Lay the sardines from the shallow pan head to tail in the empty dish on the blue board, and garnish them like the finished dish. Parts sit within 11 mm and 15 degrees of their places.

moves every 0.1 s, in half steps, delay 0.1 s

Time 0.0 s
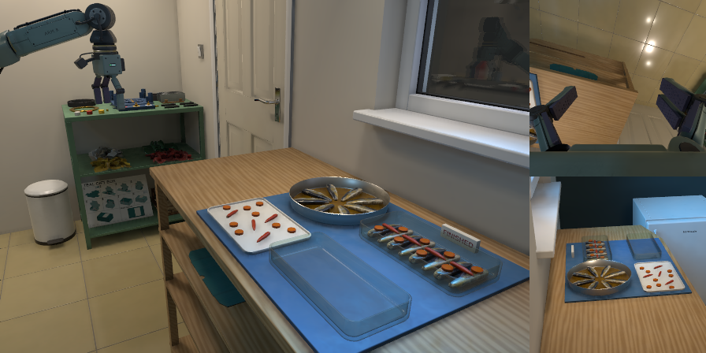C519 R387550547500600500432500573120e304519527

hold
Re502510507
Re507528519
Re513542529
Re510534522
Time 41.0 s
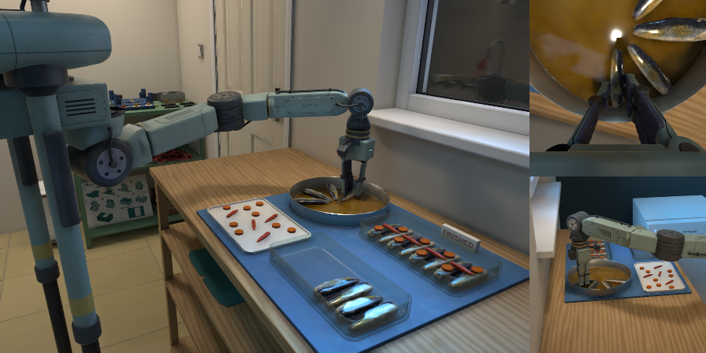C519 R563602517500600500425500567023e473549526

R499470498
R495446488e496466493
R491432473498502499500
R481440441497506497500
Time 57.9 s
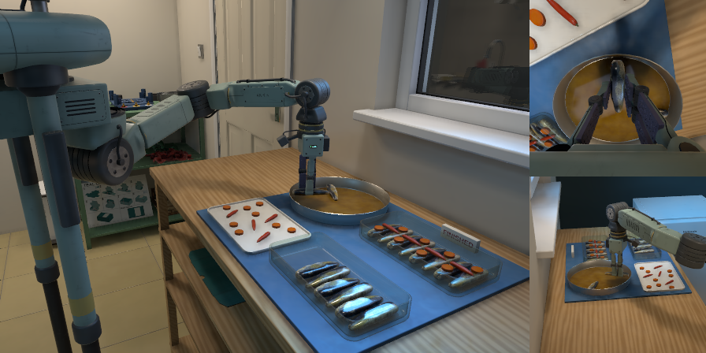C519 R529592500500600501492499600023e451543542

R482488385510480503500
R483498383510480503500
R484500381508480502500
R483500383508480502500e558472435
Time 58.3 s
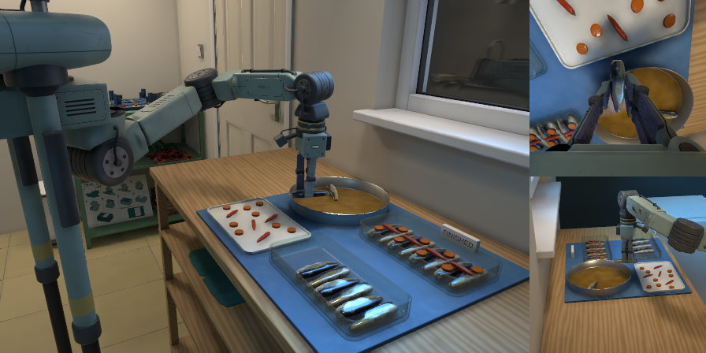C519 R526588478498600508479492597023e460535533

R483500383508480502500e558470425
R483500383510480503500e558474421
R483502383509480505500e559484415
R482504385507480504500e556488410
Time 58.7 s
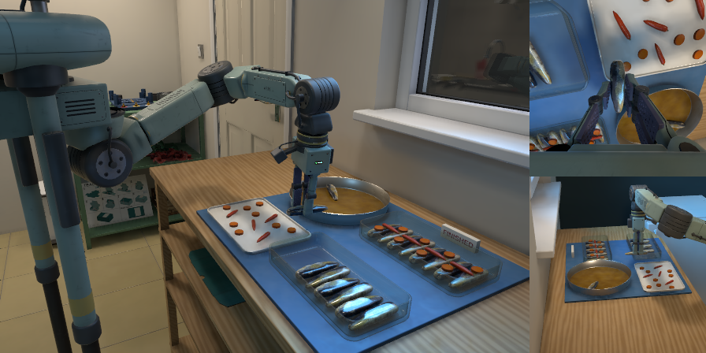C519 R522588454495599514466485593023e472529518

R485510398505484504500e546494417
R488514416504486501500
R492520448502492501500
R496522476
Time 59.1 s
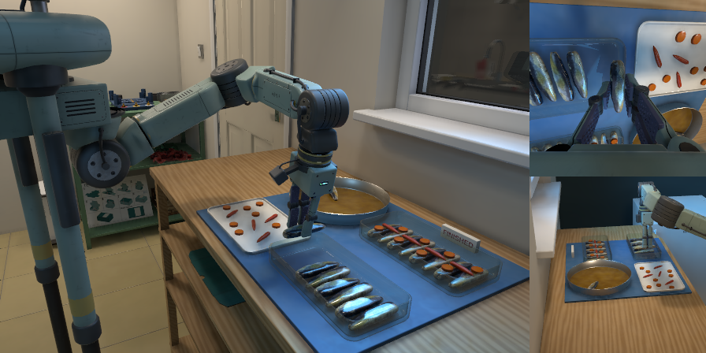C519 R519590431491598519454479586023e483528499

R499516496
R500506500
hold
hold
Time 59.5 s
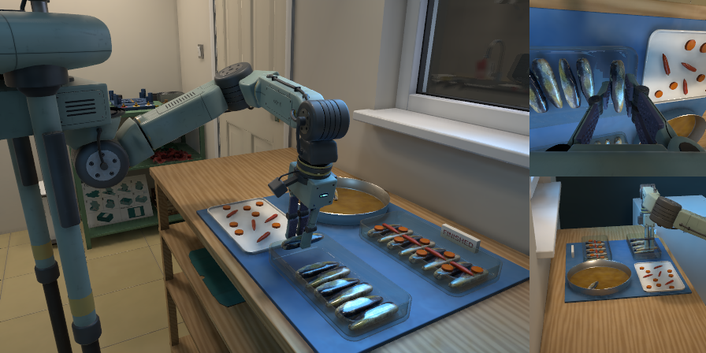C519 R519593429491598519454479586023e484529499

R499506502
R499514504
R498526506
R496532505
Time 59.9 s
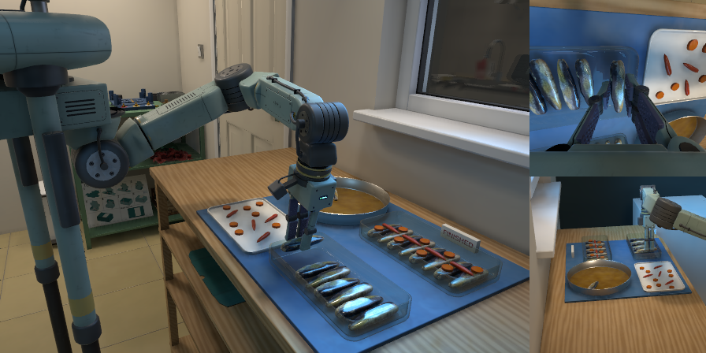C519 R518595430491598518454479586023e484530500

R496532505
R496526505
R499518504
R499512502500500500503
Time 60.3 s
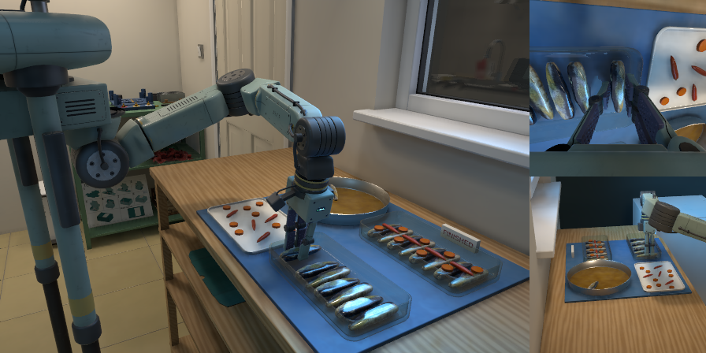C519 R518601431491598518454479586023e484533501

hold
R500498500
R501486498e497488495
R504472499e495482495
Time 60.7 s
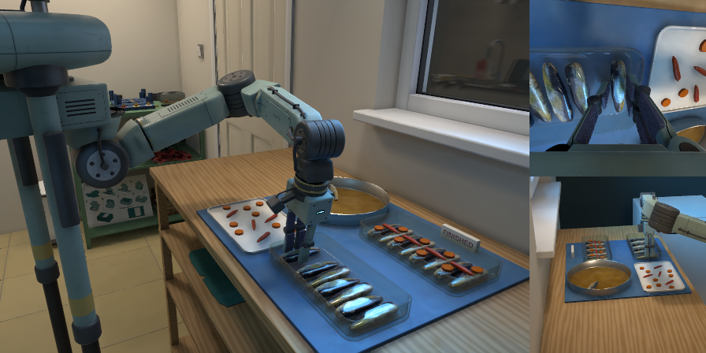C519 R518601431490598518454479586026e485533501

R513454512498492499500e488478505
R521444535498484499500e479476521
R529456566496474499503e471488546
R532476592495466496500e470520569
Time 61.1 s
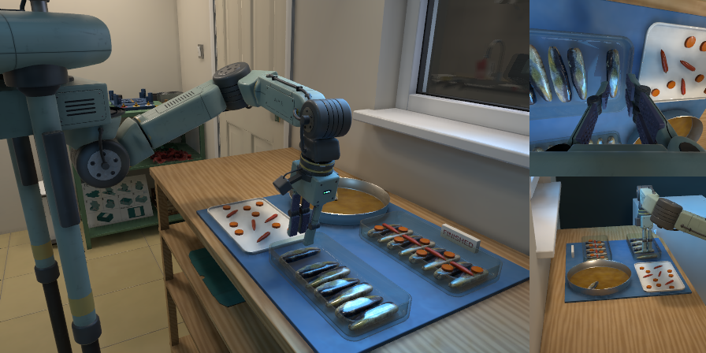C519 R521592435490598517448480583026e482529502

R535494605495460496500
R536500610495460495500
R536500608495460495500
R534500607495462495503
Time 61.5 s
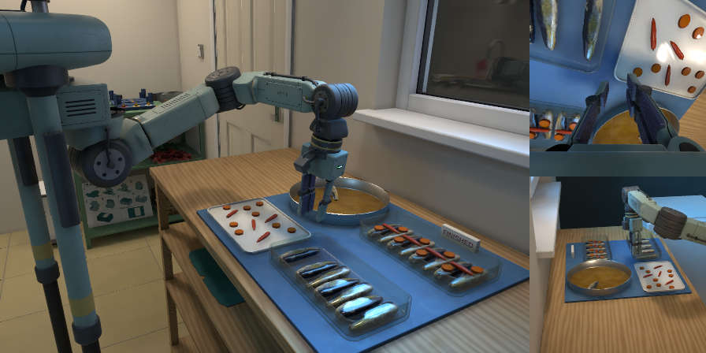C519 R528590457489599510427486566029e475533516

R536500610497460495500e457502548
R533502605498462493500e462500539
R533500605498462493500e465502536
R534500607498462493500e469504531
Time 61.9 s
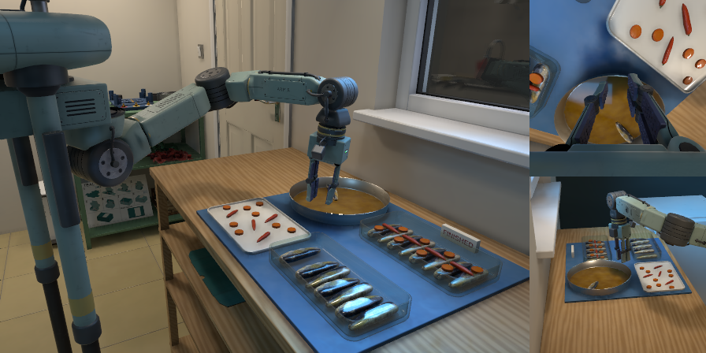C519 R535590479491600504410491543032e467534527

R534500607498460493500
R534500607500460492503
R535500605500462492500
R533502603500462492500e488506513
